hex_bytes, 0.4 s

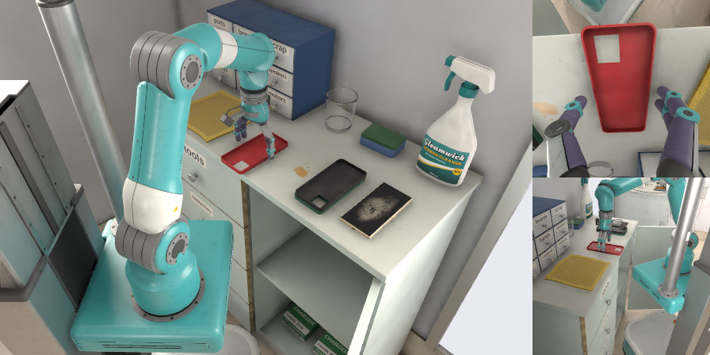R -29 592 786, 0 100 0, -69 0 72, 90, tips 0 -53 123, 10 51 124, -10 51 124. Camera 1478, 0 66 75, 100 1 0

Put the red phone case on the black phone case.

7FB804884800800800265800800800800800800800800800
